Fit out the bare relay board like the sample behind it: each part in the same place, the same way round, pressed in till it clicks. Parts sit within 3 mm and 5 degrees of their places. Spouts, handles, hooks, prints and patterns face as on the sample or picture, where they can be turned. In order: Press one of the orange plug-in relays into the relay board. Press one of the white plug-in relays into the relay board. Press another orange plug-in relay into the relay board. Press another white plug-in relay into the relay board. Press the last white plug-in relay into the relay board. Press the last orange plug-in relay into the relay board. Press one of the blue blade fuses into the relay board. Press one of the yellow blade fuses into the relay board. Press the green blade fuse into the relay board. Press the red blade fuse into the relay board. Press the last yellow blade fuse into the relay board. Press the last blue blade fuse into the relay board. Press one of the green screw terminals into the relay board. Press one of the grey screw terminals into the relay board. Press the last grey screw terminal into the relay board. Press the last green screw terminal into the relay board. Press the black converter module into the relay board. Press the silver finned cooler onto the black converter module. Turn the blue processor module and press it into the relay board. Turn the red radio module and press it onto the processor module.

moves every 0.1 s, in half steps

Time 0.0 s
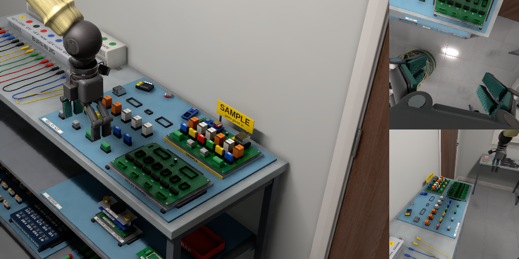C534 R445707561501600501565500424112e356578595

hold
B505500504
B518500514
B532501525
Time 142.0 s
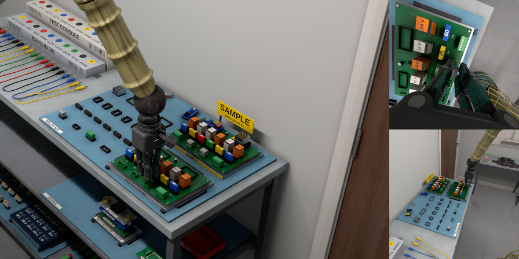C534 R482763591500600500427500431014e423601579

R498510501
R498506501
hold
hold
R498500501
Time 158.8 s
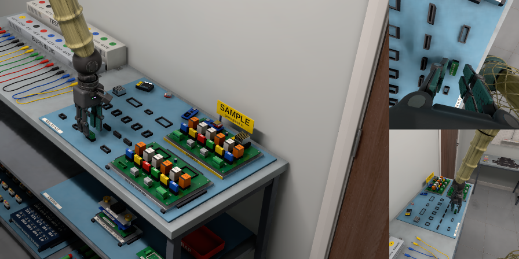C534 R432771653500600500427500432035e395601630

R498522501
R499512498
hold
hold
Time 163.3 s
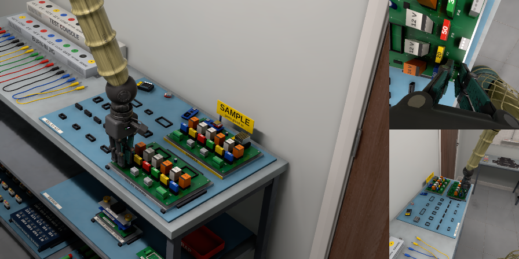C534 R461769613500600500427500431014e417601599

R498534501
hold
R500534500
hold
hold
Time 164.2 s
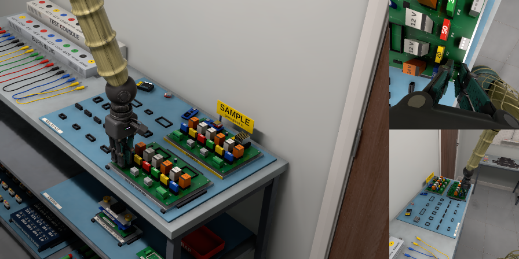C534 R461769613500600500427500431014e416601599

hold
hold
R501494502500500500510
R501494502500500500508
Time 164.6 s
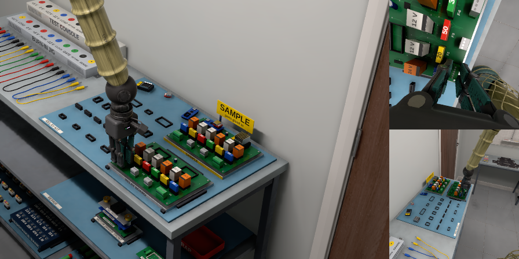C534 R461768614500600500427500432025e416601599

R498496501
hold
R499492498
R500472500
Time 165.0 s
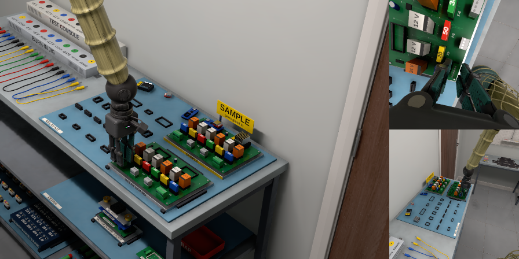C534 R461767613500600500427500431022e416600599

R499460509e478474491
R500462523
R502472548500496500500
R506486578500492500500
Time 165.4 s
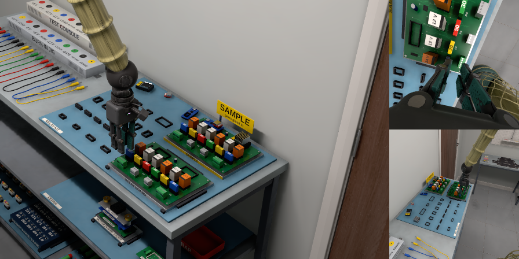C534 R461760621500600500429500430022e411596600

R507496599500490500535
R508500607500490500500
R508500607500490500500
R508500607500490500500
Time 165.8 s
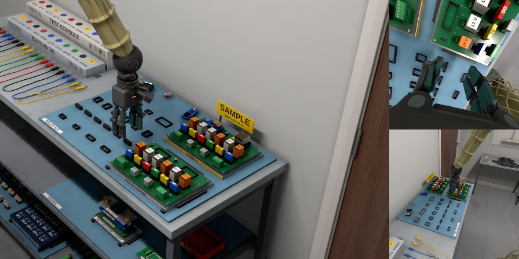C534 R463760643500600500434500425057e407600613

R509500607502490499500
R509500607502490499500
R508500607502492499500
R508500607500492500500
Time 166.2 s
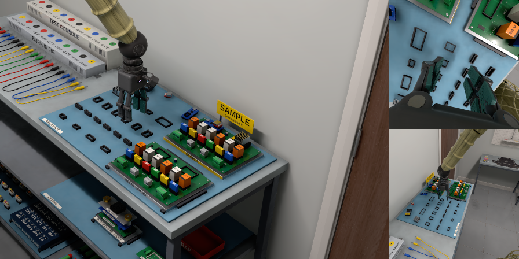C534 R464760667500600500439500421057e404606626

R508500607500490500500e493534547
R508500607502490499500
R507500606502490499500
R509500605502490499500
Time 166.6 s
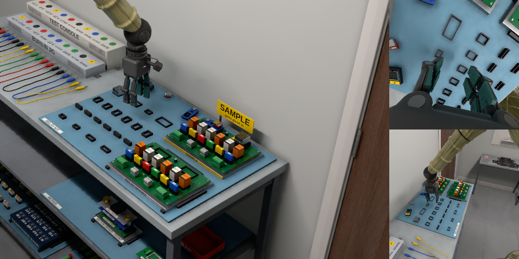C534 R466759690500600500445499416057e402614637

R508500607502490499500
R508500607502492499500
R509500607502492499500
R509500607501490497500
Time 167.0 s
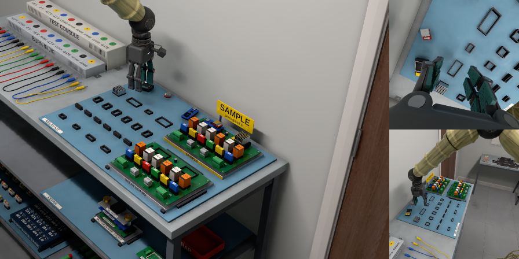C534 R467759710499600500450500413057e401625647

R508502603501490497500
R506504597502490499500
R507508580502490499500
R504514560
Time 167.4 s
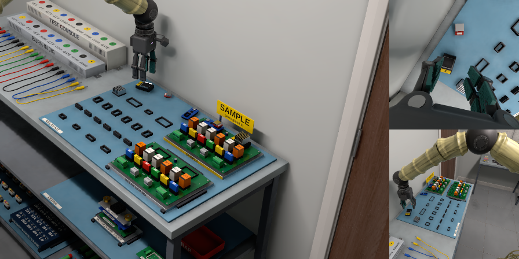C534 R469761732500600500458500409057e400638656

R502518535
R501518515
R501514502
R501510497
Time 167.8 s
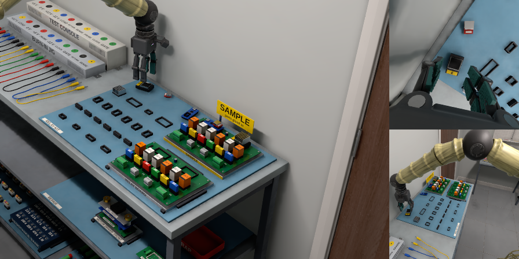C534 R469764735500600500458500409057e401644658

R500506500500500500500
hold
hold
hold
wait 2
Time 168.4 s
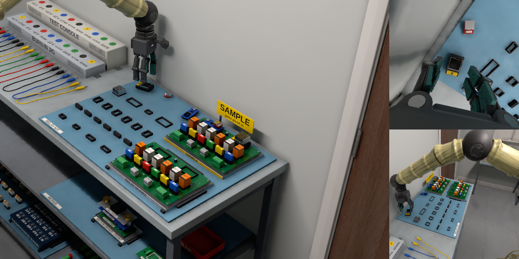C534 R469765735500600500458500409057e401645658

hold
R501498497
hold
hold
hold
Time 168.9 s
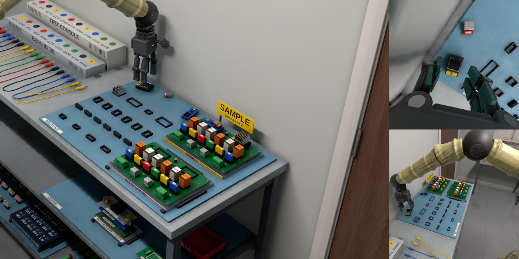C534 R469764735500600500458500409057e401645658

R500522500
R501544497
R501550497
R502538499
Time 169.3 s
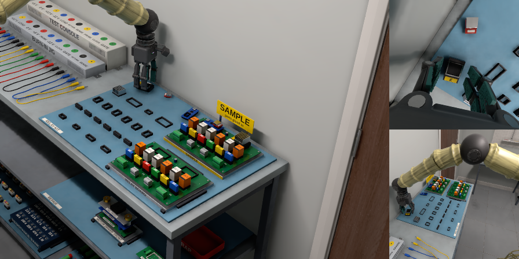C534 R470773735500600500458500409057e402650659

R500524500
R500512500
hold
hold
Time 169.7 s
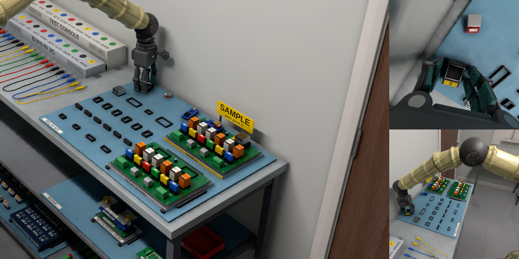C534 R470775735500600500458500409057e403652660

R498500501500502500460
R498500501500502500460
R498500501500500500460
R500500500500500500464
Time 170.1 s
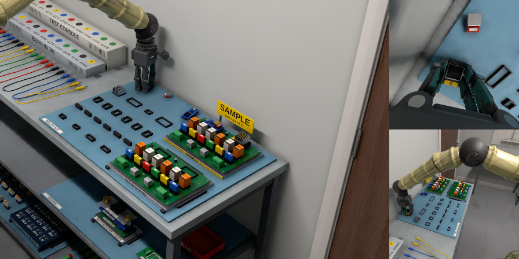C534 R469775735500600500457500410036e403652660

R500496500
R500478500
R499454498
R502434493
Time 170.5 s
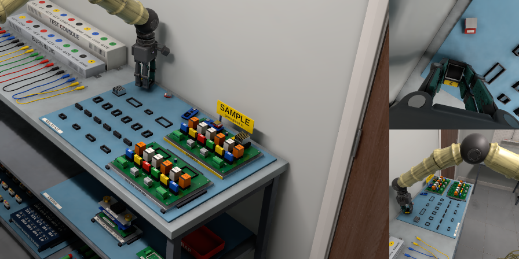C534 R470769735500600500457500410036e402649659

R505428483
R513444457500502500500
R521466431500506500500
R528484410498508501500e524450454
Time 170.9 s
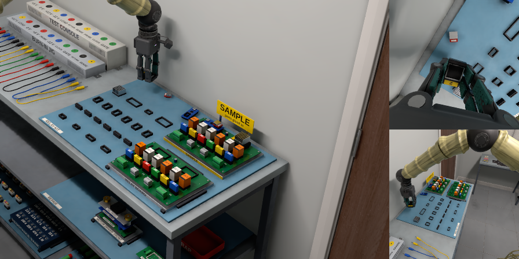C534 R473759724501600501454501411036e402637654

R532494398498510501500e528454448
R533500393501510502500e527458448
R533498393501508502500e525462451
R532496396498508501500e525466451
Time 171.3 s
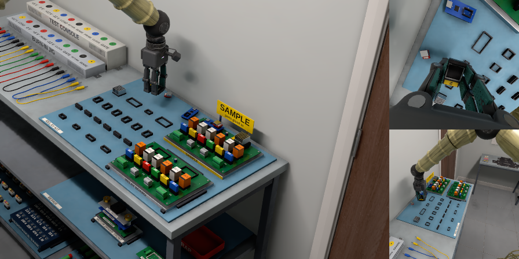C534 R481759701500600501449501414036e408627642

R531498394497510499500e525468449
R533500393498510501500
R534500395500508500500
R534498395500508500500
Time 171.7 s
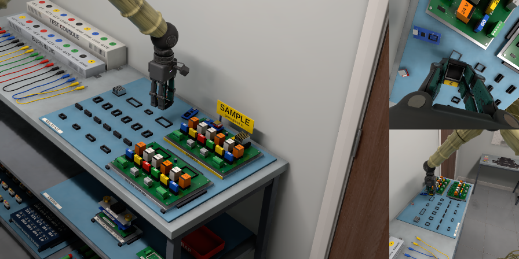C534 R488759679500600501443501418036e414621631

R531498394498510501500
R531498394498510501500
R532500396500508500500
R532498396499508498500
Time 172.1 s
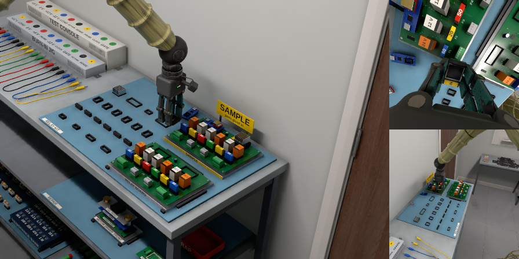C534 R495759656500600501437501422036e420617618

R532498396498508501500
R533498393498510501500
R531498394500510500500
R532498396499508498500
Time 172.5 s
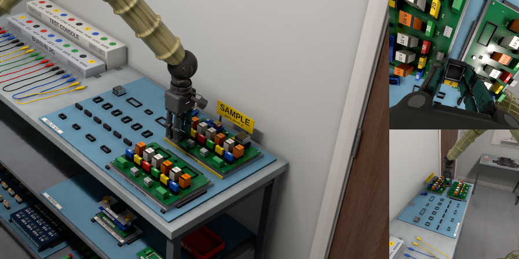C534 R503759633500600501432501426036e425614605

R532500396497508499500e523496439
R531502400498510501500e525500438
R527506408500510500500
R521518431500506500500
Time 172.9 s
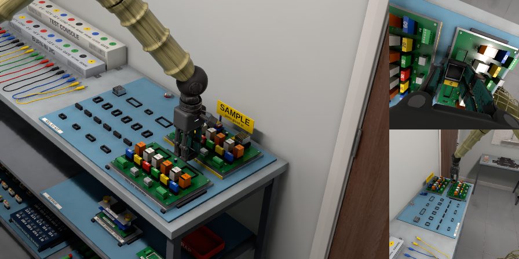C534 R510760613500600501428500431036e430614592

R512526456
R505526479
R501520496
R498510501
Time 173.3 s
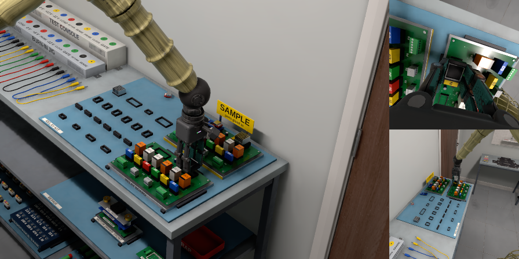C534 R511766608500600500427500431036e434618589

R498504501
hold
hold
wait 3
R497498503
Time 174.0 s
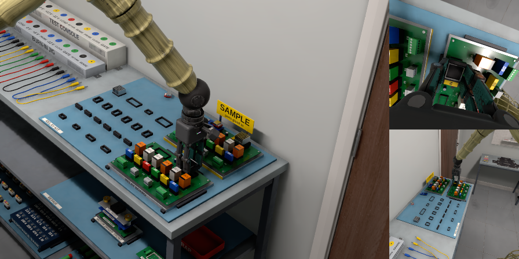C534 R511766608500600500427500431036e434618590

hold
hold
hold
R500510500
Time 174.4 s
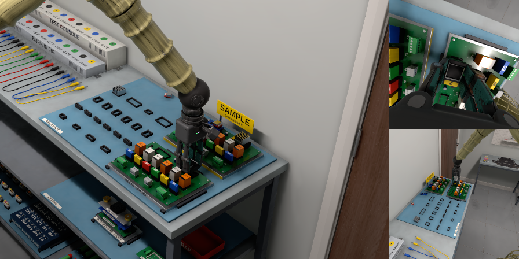C534 R511766609500600500427500431036e434618590

R500522500
R501520504
R500510506
R495504504
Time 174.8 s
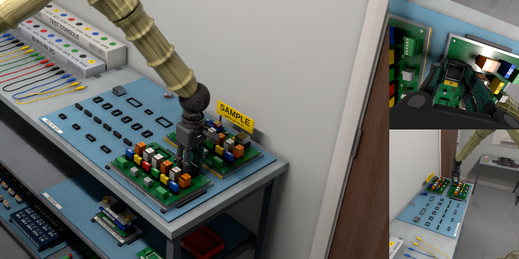C534 R511770609500600500427500432036e435621591

R491504499
R494504496
R498504494
R502506499
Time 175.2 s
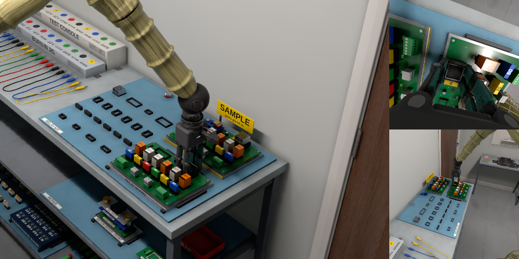C534 R511770608500600501427501431036e435621590

R503506503
R501510504
R497514503
R496522501
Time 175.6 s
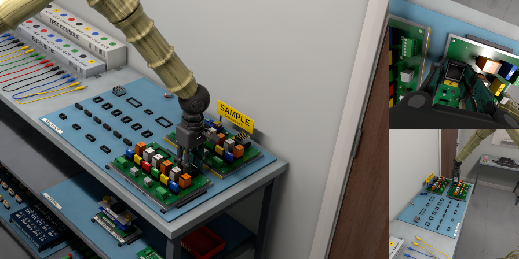C534 R511770609501600500427501432036e436622591

R496532501500500500500
R496542501
R496550501
R496552501
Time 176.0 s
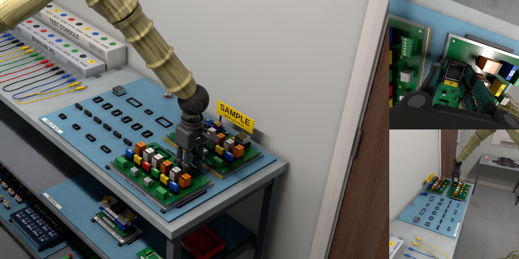C534 R511771609501600500427501432036e436623591

hold
hold
R498524501
R498500501
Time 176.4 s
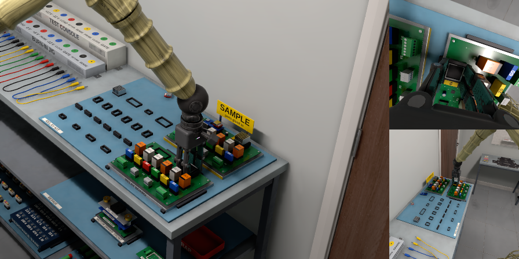C534 R511771609501600500427501432036e436622591

R496494501
R497492503
hold
hold
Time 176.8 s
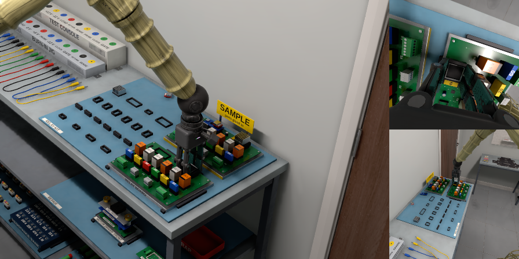C534 R511771609501600500427501432036e435621591

R497492503501500502510
R497492503501500502508
hold
hold
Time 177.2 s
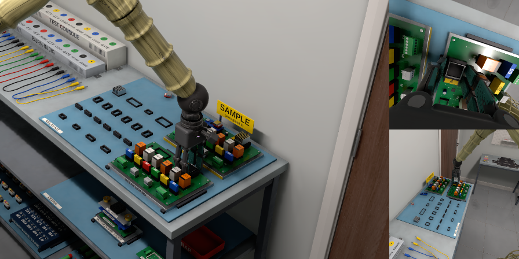C534 R511770609501600500427501432044e435621591

R500490500
R500470500
R496456506
R490454514
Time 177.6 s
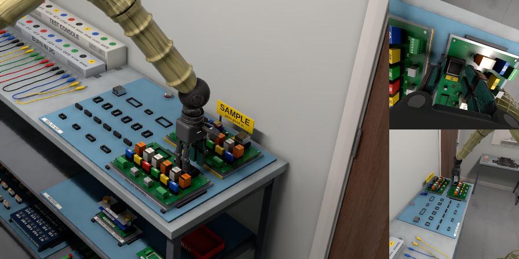C534 R511765609501600501427501432044e433617590

R480466534
R467480562
R455492583498500501510e472488552
R450496594
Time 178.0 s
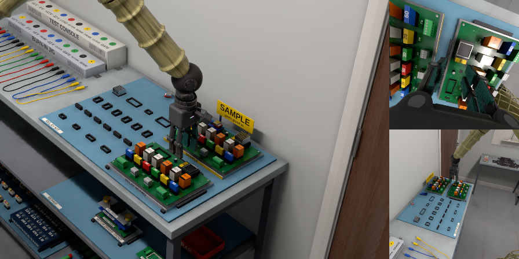C534 R504760621501600500427501431046e427613598

R448498594
R447498597
R449500596
R449500596
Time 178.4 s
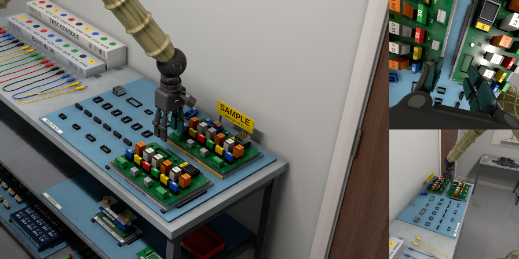C534 R493760641501600500427500432054e420612612

R449498596
R449498596
R449500596
R449500596
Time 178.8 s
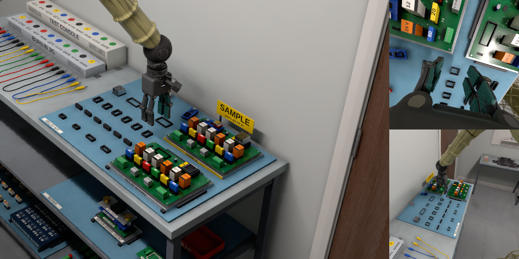C534 R482759662501600499427500432054e411612626

R449500596
R449498596e465508546
R449498596e465510546
R450500594e460512550
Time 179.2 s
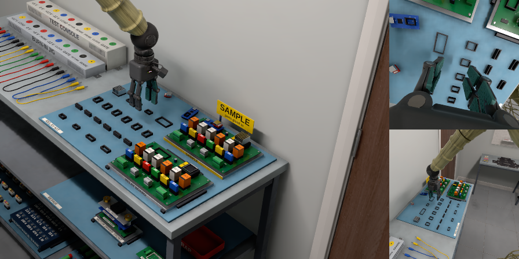C534 R471759682500600499427500432054e402614637

R448500594
R447500597
R449498598
R451500595
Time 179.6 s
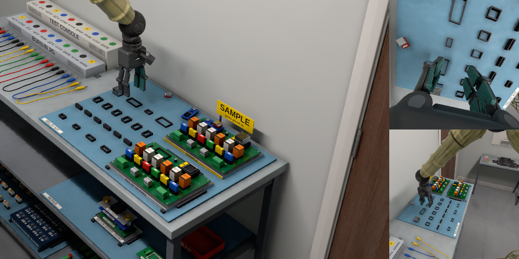C534 R461759700500600499427500431054e393618649

R449502592
R452502588
R460506575
R470514555
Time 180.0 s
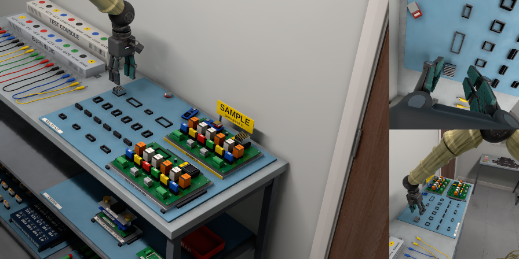C534 R449760721500600499427499431054e384624658

R482518534
R493518515502498499500
R499514503
R499510498
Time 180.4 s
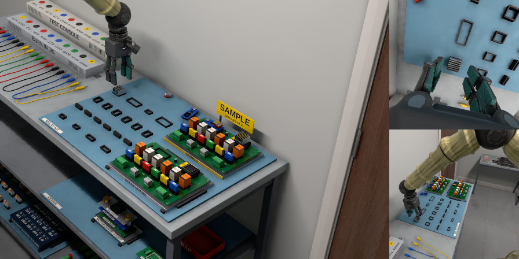C534 R447764726500600500428500431054e383628661

hold
hold
hold
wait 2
R502500499
